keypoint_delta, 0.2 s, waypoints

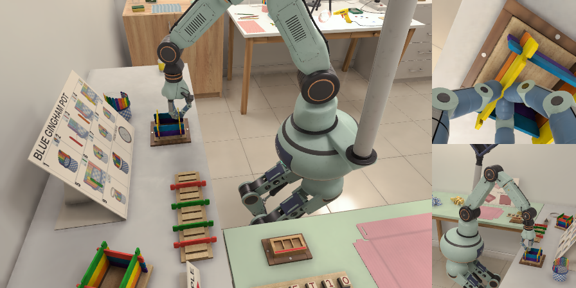R -139 596 846, 0 100 1, -98 0 -18, 0, tips 0 -10 146, 5 4 145, -5 4 145. Base. Camera 674, 0 66 75, 100 -1 0

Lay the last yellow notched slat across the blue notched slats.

R501501500503501500494500499t500497500i503502500m498502500 B499500500
